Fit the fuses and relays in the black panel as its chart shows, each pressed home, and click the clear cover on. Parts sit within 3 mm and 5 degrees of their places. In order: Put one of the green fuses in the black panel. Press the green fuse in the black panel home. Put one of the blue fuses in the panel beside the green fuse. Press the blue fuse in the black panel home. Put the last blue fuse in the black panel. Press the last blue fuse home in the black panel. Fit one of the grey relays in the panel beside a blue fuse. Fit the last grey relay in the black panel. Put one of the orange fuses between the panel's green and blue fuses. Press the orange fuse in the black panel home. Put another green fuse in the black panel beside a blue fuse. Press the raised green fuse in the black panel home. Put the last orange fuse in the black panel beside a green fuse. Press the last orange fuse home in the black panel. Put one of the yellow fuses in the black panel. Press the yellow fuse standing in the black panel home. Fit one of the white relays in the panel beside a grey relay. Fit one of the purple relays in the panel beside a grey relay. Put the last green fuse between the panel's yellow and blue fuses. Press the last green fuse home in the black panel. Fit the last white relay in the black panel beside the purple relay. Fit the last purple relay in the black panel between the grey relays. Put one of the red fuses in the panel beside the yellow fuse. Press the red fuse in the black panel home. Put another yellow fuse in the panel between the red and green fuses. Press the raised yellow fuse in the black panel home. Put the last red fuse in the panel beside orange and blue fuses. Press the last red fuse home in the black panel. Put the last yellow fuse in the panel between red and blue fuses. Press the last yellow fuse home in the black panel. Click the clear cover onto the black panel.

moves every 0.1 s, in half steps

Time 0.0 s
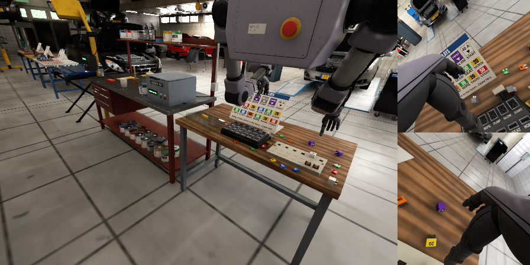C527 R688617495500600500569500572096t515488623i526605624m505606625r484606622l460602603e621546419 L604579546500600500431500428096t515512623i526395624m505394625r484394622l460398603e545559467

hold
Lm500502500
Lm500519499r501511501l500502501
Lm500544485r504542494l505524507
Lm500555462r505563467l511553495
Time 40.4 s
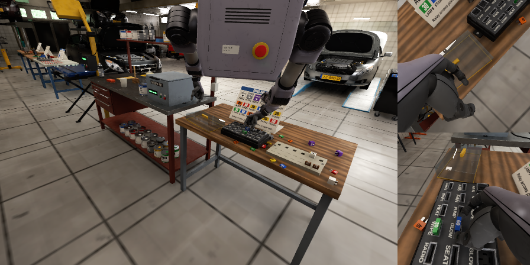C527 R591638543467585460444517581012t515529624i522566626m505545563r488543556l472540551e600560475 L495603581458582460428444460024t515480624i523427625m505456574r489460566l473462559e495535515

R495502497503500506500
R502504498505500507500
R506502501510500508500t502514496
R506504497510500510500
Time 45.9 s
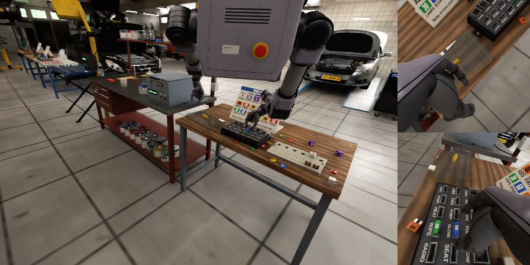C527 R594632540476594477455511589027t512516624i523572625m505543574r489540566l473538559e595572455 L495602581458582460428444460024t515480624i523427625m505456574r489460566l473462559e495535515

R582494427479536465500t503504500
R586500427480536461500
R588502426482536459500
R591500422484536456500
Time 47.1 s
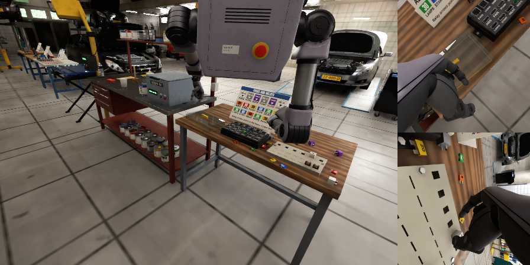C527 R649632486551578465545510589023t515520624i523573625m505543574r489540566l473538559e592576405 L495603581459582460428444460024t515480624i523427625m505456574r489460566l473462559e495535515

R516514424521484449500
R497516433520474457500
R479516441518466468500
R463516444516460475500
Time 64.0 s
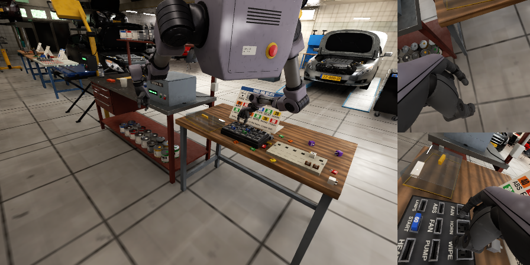C527 R584635565482598489459503591023t515520625i523573625m505544574r489540566l473538560e620566471 L412603531489582443463444426024t515480624i523427625m505456574r489460566l473462559e449535477

R585514569515512483500
R585516569515512481500
R582514566513512481500
R563512551510510486500
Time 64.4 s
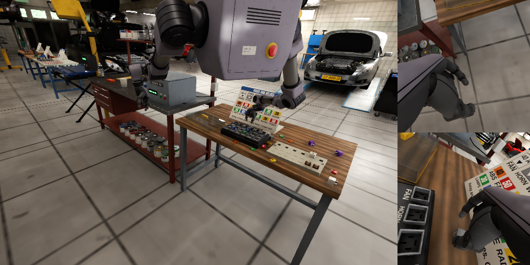C527 R603639580494600500467499594023t515520625i523573625m505544574r489540566l473538560e620564480 L412603531488582443463444426024t515480624i523427625m505456574r489460566l473462559e449535477

R543508534508506488500
R522504518
hold
hold
hold
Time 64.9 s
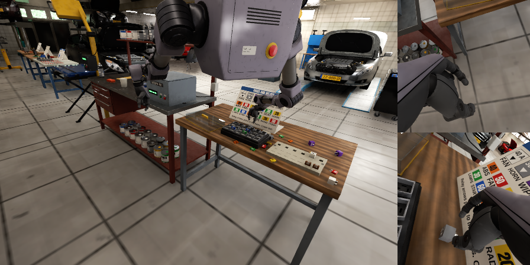C527 R607639583498600502468497595023t515520625i523573625m505544574r489540566l473538560e619563483 L412603531489582443463444426024t515480624i523427625m505456574r489460566l473462559e449535477

hold
hold
hold
R498500500
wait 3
R500516500500502500500
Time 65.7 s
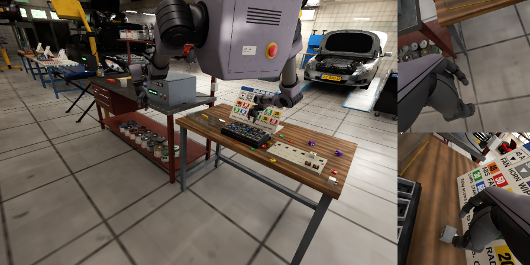C527 R607640583498600502468497595023t515520625i523573625m505544574r489540566l473538560e618564483 L412603531489582443463444426024t515480624i523427625m505456574r489460566l473462559e449535477

R500532498500504498500
R500542498
R500544498500502500500
R500538500
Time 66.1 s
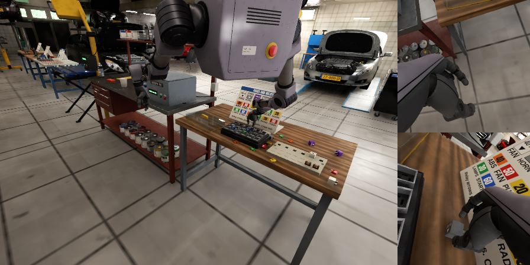C527 R607649583498600502470498595023t515520625i523573625m505544574r489540566l473538560e613565486 L412603531488582443463444426024t515480624i523427625m505456574r489460566l473462559e449535477

R500530500
R502522500
R500516500
R500510500
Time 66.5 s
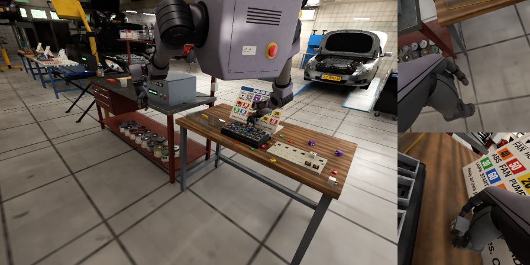C527 R607653583499600502470498595023t515520625i523573625m505544574r489540566l473538560e609565489 L412603531488582443463444426024t515480624i523427625m505456574r489460566l473462559e449535477

hold
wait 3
Rt500502500i500499500
Rt500506500i499496500
hold
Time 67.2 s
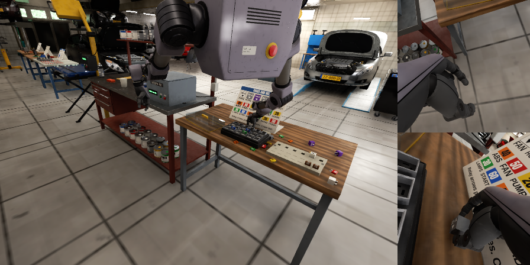C527 R607653583499600502470498595019t515523625i523570625m505544574r489540566l473538560e609565489 L412603531489582443463444426024t515480624i523427625m505456574r489460566l473462559e449535477

Rt500505500i499496500
Rt500504500i499496500
Ri500498500
Rt501509498i499492498m500500499r500500498l500500499
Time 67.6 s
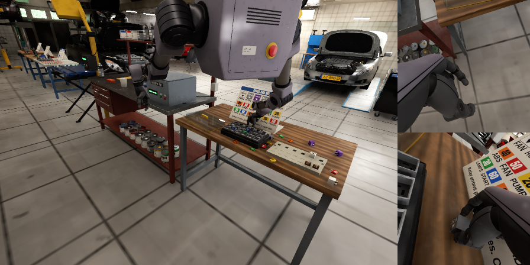C527 R607653583499600502470498595013t515527625i522567626m505544574r489540566l473538560e609565489 L412603531489582443463444426024t515480624i523427625m505456574r489460566l473462559e449535477

Rt502516495i499485495m500500497r500500497l500500497
R500498500t502517495i499484495r500500497
R500492500m500500497r500500497l500500498
R500486500t503514496m500500497r500500497l500500498
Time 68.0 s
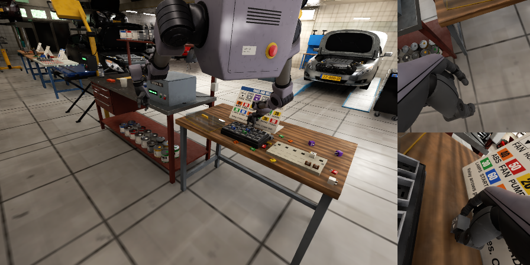C527 R607652583499600502470497596010t514529624i522566625m505544570r489540562l473538557e609566489 L412603531489582443463444426024t515480624i523427625m505456574r489460566l473462559e449535477

R500478500i499486496m500500497r500500497l500500498
R501468494t503513497i499487497m500500497r500500497l500500498
R506450468490510500500t503512497i499488497m500500497r500501497l500500498
R512440437480520500500t503511497m500500497r500501497l500501498
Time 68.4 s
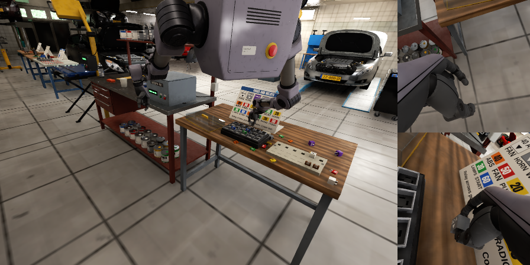C527 R608643578499600497475503597011t514529624i522566626m505544566r489540558l473538554e616565482 L411603531489582443463444426024t515480624i523427625m505456574r489460566l473462559e449535477

R519446409475530499500t502508498i499491497m500500497l500501498
R522460390473540499500t502506499i499494498r500501499l500501498
R521470378475546497500t502505499i500495499m500501499r500502500l500501499
R523478373478550494500m500501501r500501501
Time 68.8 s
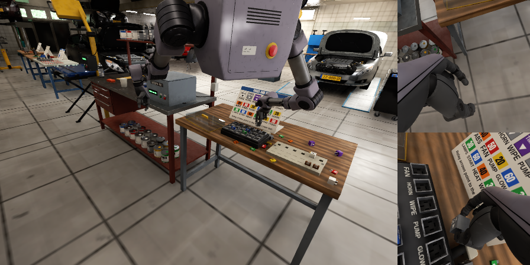C527 R612634553498598480506520598012t515528624i522567626m505544564r488542557l472539552e632560465 L412603531489582443463444426024t515480624i523427625m505456574r489460566l473462559e449535477

R523488373486554490500t501507498i499493498
R524494369494558489500
R522502370504558489500t501506499i500494499l500500501
R523508365512558488500t502508498i500492498
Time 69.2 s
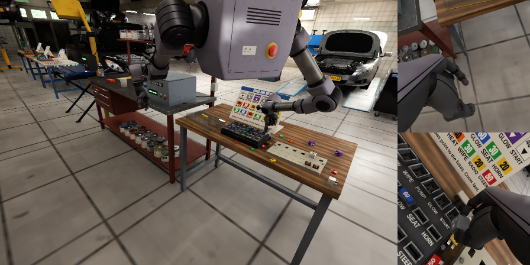C527 R617633525497598481548518586012t515528624i522566626m505545565r488542558l472540552e638554445 L412603531489582443463444426024t515480624i523427625m505456574r489460566l473462559e449535477

R523520365518558486500t502510498i499490497m500500499r500500499l500500499
R522530372522556488500i499491497m500500498
R518544393525546491500t501508498i499492498r500501498l500501499
R512554422521532494500
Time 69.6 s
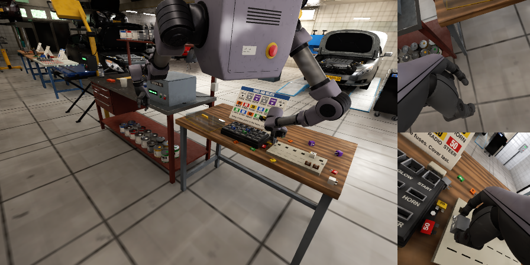C527 R622640501500600499577500564012t514528624i522566625m505545563r488543556l472540551e628553419 L412603531489582443463444426024t515480624i523427625m505456574r489460566l473462559e449535477

R504550458511516496500
R501540485t502508498
R502528500
R500518500t502507499i499493498
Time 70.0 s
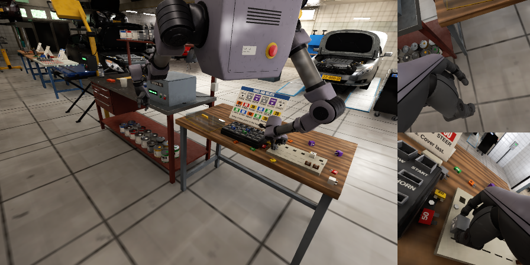C527 R622648498502600502580497560012t515528624i522566626m505545563r488543556l472540551e621556416 L412603531489582443463444426024t515480624i523427625m505456574r489460566l473462559e449535477

hold
R500502500r500500501
Rm500500501
Rt501506498i499494498l500499500
Rt501505499i500496499
Rt500502500i500498500l500500501
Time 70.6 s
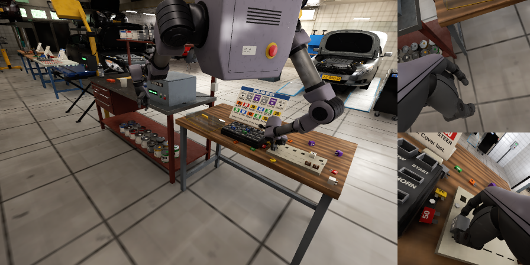C527 R622649498502600502580497560012t515528624i522566625m505545564r488543557l472540551e621557416 L412603531489582443463444426024t515480624i523427625m505456574r489460566l473462559e449535477

R500498500497500496500t500500501i500500501m500500499l500501500
R497500505484500483500t500499500i500501500
R492504510469500467500
R485504515456500453500t500499499i500501499
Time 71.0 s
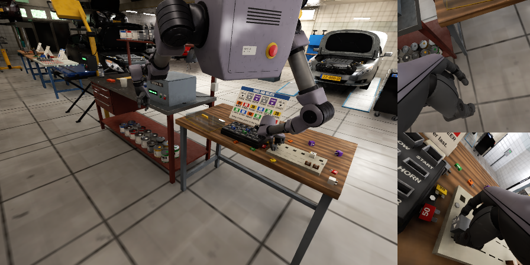C527 R622649498519597487579493561015t514526625i522568625m505545563r488543557l472541552e615562419 L412603531488582443463444426024t515480624i523427625m505456574r489460566l473462559e449535477

R483504516447500445500t500497500i500503500
R483506516444502441500t501492500i501507500m500499503r500499502l500499502
R485506515446500441500m500499507r500499505l501498505
R484506513449500447500i500503500m500498507r500499505l501498506
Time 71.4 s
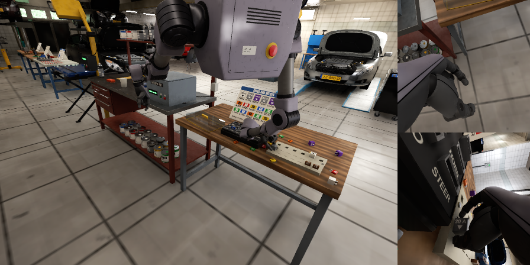C527 R620649500555568452574486565024t515520625i523574625m505543568r488542560l473539555e595575438 L412603531488582443463444426024t515480624i523427625m505456574r489460566l473462559e449535477

R487504509460500459500t501497500m500500506r500499505l500498505
R493502505477500476500t500499500m500500504r500499504
Rt500501500m500501503r500499503
Rr500499502l500500501
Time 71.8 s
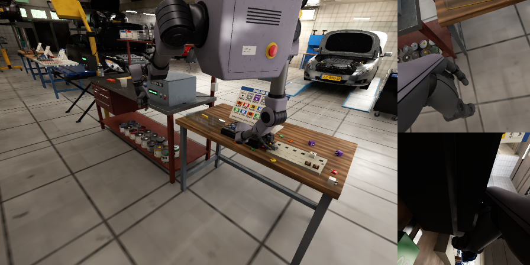C527 R619649501564552443572484567025t515519625i523574625m505543573r489541565l473537559e587577449 L412603531488582443463444426024t515480624i523427625m505456574r489460566l473462559e449535477

hold
Rt500502500i500499500m500500501
Rt500505500i500495500
Rt500508500i499492500
Rt500510500i499490500
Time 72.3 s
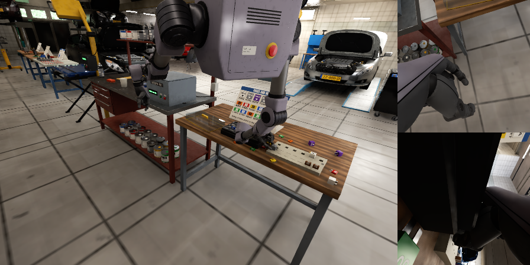C527 R619649501564552443572485567015t515525625i522568626m505544574r489540566l473538559e587577449 L412603531489582443463444426024t515480624i523427625m505456574r489460566l473462559e449535477

Rt500504500i500495500
Rt500501500i500499500
Rt501513496i499487496m500500498r500500499l500500499
Rt503526491i498476490m500500497r500500497l500500497
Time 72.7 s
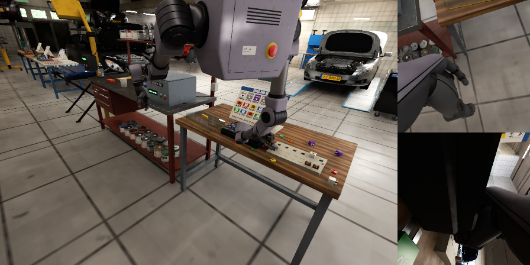C527 R619649501564552443572484567011t515528624i522565626m505544573r489540565l473538559e587577449 L412603531489582443463444426024t515480624i523427625m505456574r489460566l473462559e449535477

Rt504532487i498469485m500500497
Rt505530488m500500497r500500497l500500498
R500498500t506531487i497468485m500500497r500500497l500500498
R500492500i497469486m500500497l500500498
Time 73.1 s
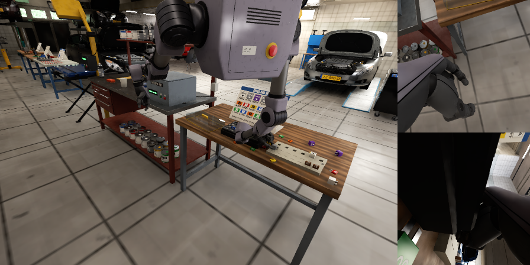C527 R619648501564552443572485567009t511530624i522565625m505544569r489540561l473538556e587577449 L412603531489582443463444426024t515480624i523427625m505456574r489460566l473462559e449535477

R500486500t508529488i498470486m500500497r500500497l500500498
R500476500t509527489i498471487m500500497l500501498
R499466504502500502500t509525491i498473489m500500497r500501497l500501498
R492454524516498511500t508524491i498474489m500500497l500501498
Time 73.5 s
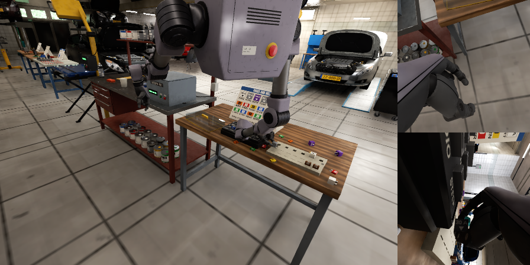C527 R619642502563554445573484567010t514529624i522565625m505544566r488541558l473539553e589577446 L412603531489582443463444426024t515480624i523427625m505456574r489460566l473462559e449535477

R484444544533498524500t506524492i498475490m500500497r500501498l500501498
R481446559545498534500t505523492m500501498r500501499
R478456565550496537500i498476490r500501499l500501499
R476464568551498541500
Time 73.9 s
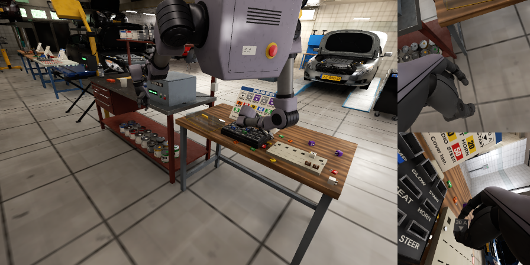C527 R613633516545584470576481562010t514529624i522565625m505545563r488542556l472540551e595575440 L412603531489582443463444426024t515480624i523427625m505456574r489460566l473462559e449535477

R476470568551498545500
R478476567550498547500t506524492i498474490r500501500
R480482565548498548500
R480486567546498550500
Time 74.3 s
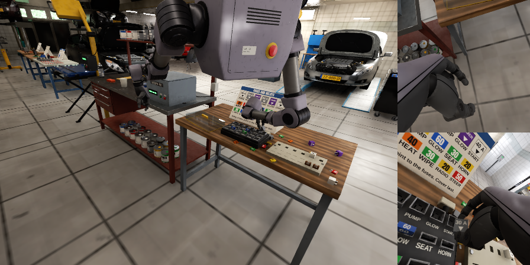C527 R607628532512599505581487557011t514529624i522564626m505545563r488543556l472540551e605572438 L412603531489582443463444426024t515480624i523427625m505456574r489460566l473462559e449535477

R482492567543498553500
R481500569541498555500t506523492i498477490
R484510564537498554500t505522493i498478491
R487518547527498544500t505521493i498479491
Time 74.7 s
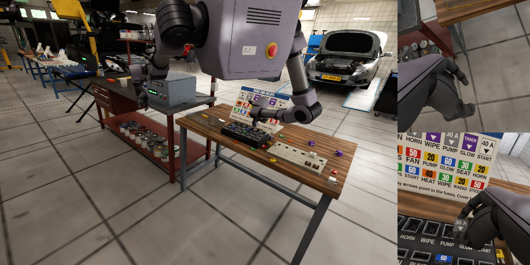C527 R601629547473591533582504557011t515528624i522564626m505545563r488543556l472540551e618567441 L412603531489582443463444426024t515480624i523427625m505456574r489460566l473462559e449535477

R493522530516498530500i498479492
R496516513509500515500
R501506504t505523493i498477491
hold
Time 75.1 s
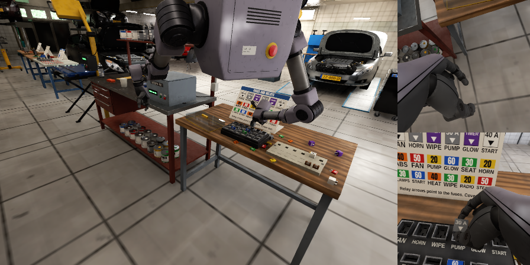C527 R600631550464585538581509558011t515528624i522564625m505545563r488543556l472540551e620567442 L412603531489582443463444426024t515480624i523427625m505456574r489460566l473462559e449535477

hold
hold
hold
R498514500500498500500
R496526501500498498500
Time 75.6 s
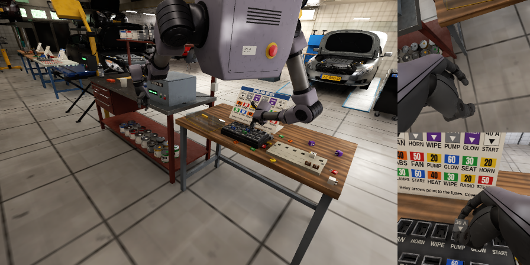C527 R600633550464586537581508558011t515528624i522564625m505545563r488543556l472540551e620567442 L412603531489582443463444426024t515480624i523427625m505456574r489460566l473462559e449535477

R496522501
R498512502
R500508502
R500506498
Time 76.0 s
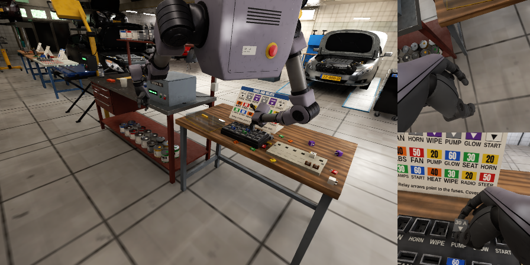C527 R600636551465586537581508558011t515528624i522564625m505545563r488543556l472540551e617568443 L412603531489582443463444426024t515480624i523427625m505456574r489460566l473462559e449535477

R500506498
R502506500
R500506500
R500504500
